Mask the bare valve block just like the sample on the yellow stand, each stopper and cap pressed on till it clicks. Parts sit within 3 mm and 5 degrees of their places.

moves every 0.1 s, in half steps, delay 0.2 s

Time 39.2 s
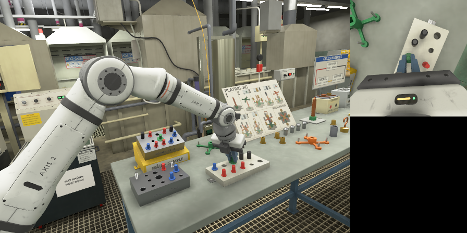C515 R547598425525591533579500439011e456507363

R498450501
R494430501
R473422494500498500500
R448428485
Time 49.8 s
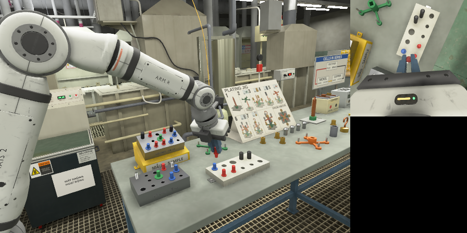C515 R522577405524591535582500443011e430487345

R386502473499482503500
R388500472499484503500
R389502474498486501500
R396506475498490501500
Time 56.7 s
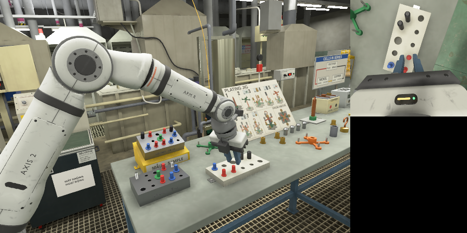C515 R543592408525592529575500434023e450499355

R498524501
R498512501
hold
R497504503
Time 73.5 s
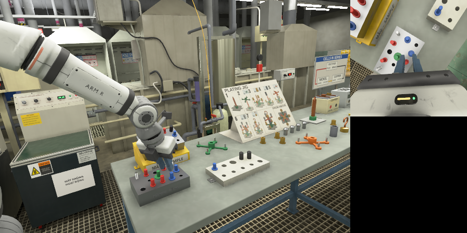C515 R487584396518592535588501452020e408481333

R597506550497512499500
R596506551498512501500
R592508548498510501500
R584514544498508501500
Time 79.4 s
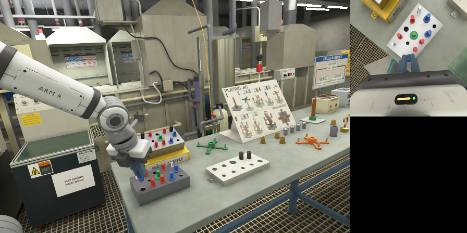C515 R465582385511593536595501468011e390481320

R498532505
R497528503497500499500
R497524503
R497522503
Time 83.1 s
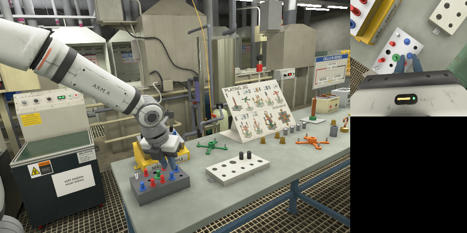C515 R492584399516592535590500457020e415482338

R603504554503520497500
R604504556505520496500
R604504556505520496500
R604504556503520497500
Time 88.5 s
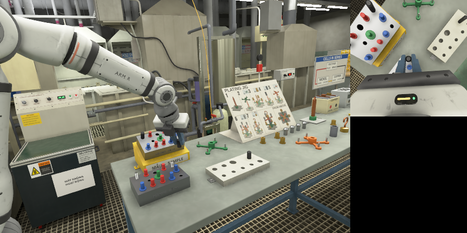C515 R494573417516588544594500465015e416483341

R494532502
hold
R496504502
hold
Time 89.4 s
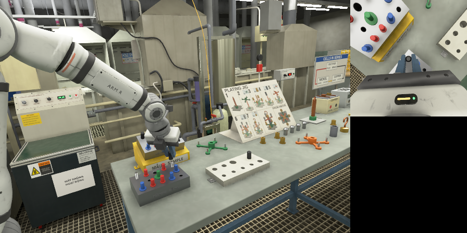C515 R487583416515589544594500467015e415483341

R498516505
R497516503
R499516503
R499518503
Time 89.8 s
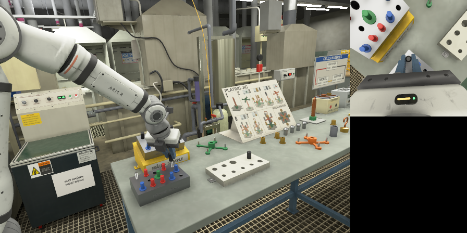C515 R487585416515589544594500467015e416483342

R499514503
hold
hold
R497502503
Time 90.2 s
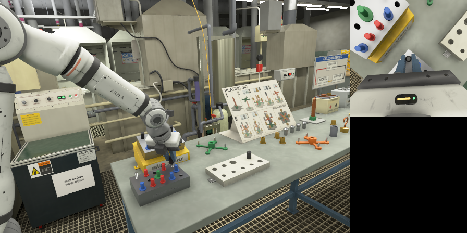C515 R487587416515589544594500467015e417483343

hold
R497508503
R499518503
R499526503
R499528503
R497524503
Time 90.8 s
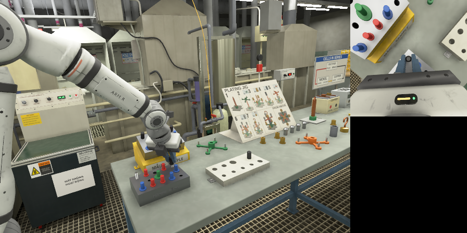C515 R487589417515589544595500467015e418484344

R498520505
R498522505
R498524505
R498518505
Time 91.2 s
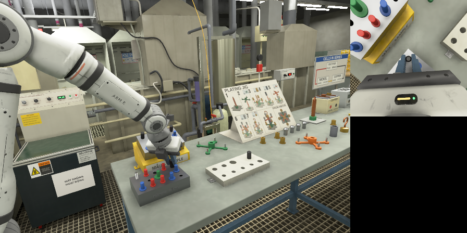C515 R488591417516588545594500467015e419484345

R496506502
R496500500
R496498500
hold
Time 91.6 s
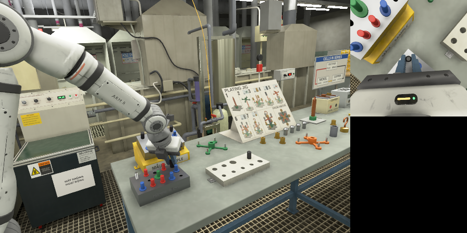C515 R488591417515588544594500467015e419484345

hold
R496498500498500501510
hold
hold
hold
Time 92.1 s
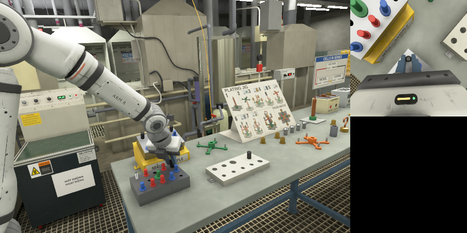C515 R488591417515588544595500467016e419484345

hold
hold
R499496503
R499484503
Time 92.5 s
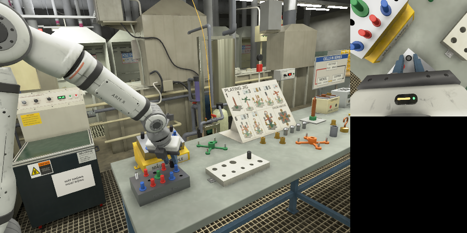C515 R487591416515589544595500467025e419484344

R513470505498502501500
R537460510498504501500
R568468517498508501500
R594486521498512501500
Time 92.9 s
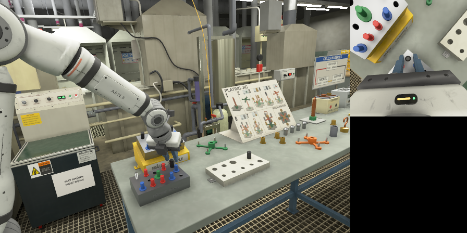C515 R490585417515589544594500466025e418484344

R610500523498516501500
R614506523496520502500
R614506523496522502500
R614508523498524501500
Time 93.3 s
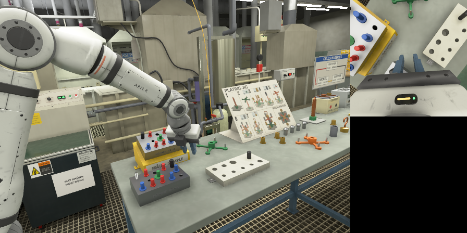C515 R508583420518589542591501459025e426487348

R614508523497524499503
R612508524497524499500
R612506524497522499500
R615508525498520501500
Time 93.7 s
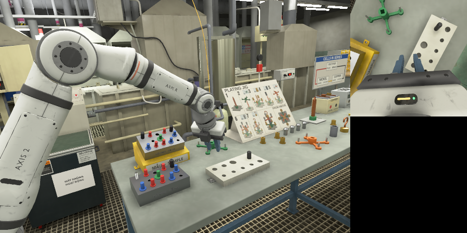C515 R534584425524590536582501443028e444497358

R610510523498516501500
R603514521500512500500
R581518517499508498500
R553524512
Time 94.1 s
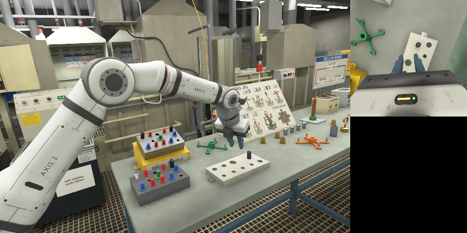C515 R557585429527591532575501434028e460511365

R525522509
R508514503
hold
hold
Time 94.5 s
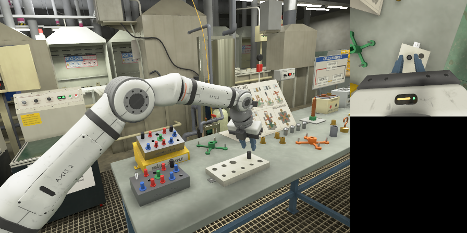C515 R564589430528591531574500433028e465518368

R497502503
hold
hold
hold
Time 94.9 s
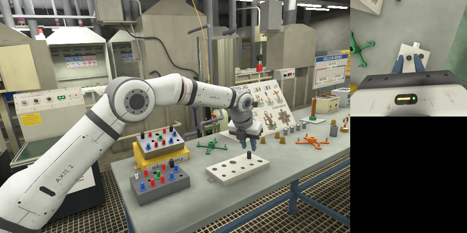C515 R564589430528591531574500433028e466519368

hold
R497502499
hold
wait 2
R496512502
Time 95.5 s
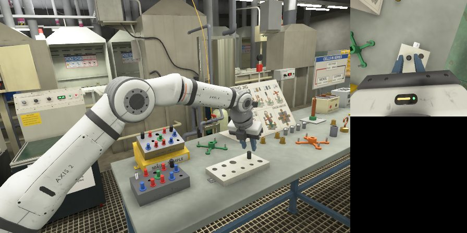C515 R564589430528591531574500433028e465518368

R497520499
R497532499
R498536501
R496532502
R498520501
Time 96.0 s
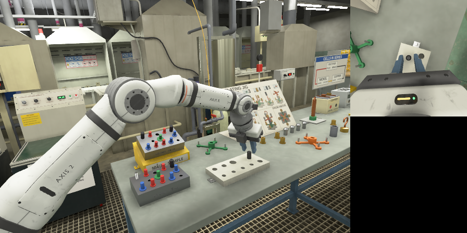C515 R564592430528591531574500433028e466519368

R498510501
hold
hold
R496502502500502500472
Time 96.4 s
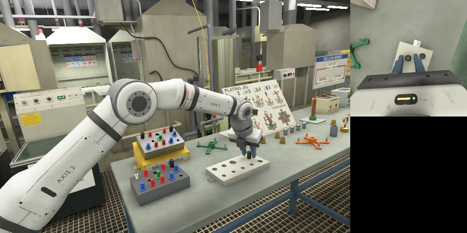C515 R564596430528591531574500433028e467520368

hold
R498502501500500500500
R498502501
hold
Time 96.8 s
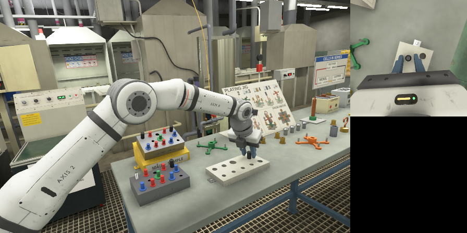C515 R564596430528591531574500433020e466520368

hold
R498496501
R498486501
R496464502
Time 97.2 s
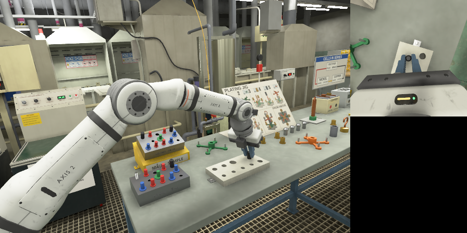C515 R564596430528591531574500433015e466520368

R494438501
R474428496
R443436488500496500500
R413456479498494501500
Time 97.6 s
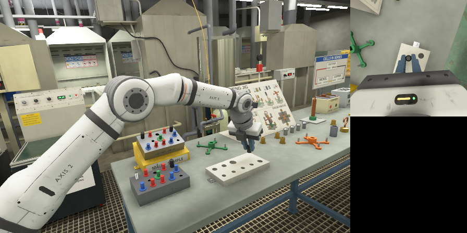C515 R563585429528591531574500433015e464516367

R397476472498490501500
R391494473498488501500
R389502474498486501500
R389502474498484501500
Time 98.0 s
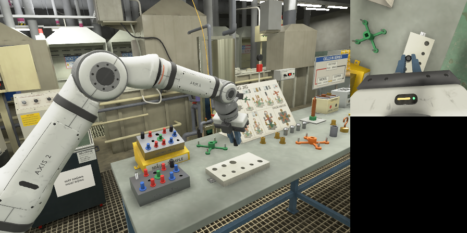C515 R547579425527591533577500437015e453504362

R390502471499482503500
R390502471499482503500
R391502473498482501500
R389502474498480501500
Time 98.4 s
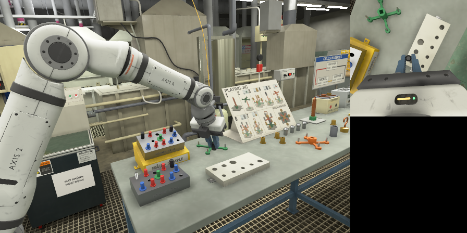C515 R523579418522591536585500447015e435491352

R391502473498480501500
R389500474499482503500
R389500474499482503500
R389502474498482501500
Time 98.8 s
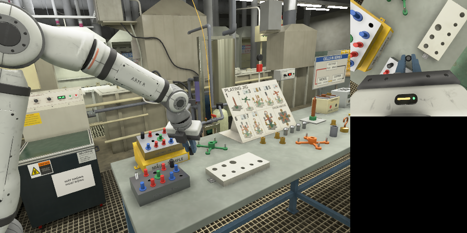C515 R501579412518591539591500459015e420484343

R389502474498484501500
R389502475498486501500
R389502475499486503500
R394506476499488503500
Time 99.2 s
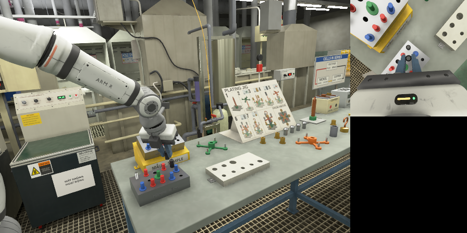C515 R479578407513590540595500469015e406481333

R401510477
R420518482
R446524490
R472524497
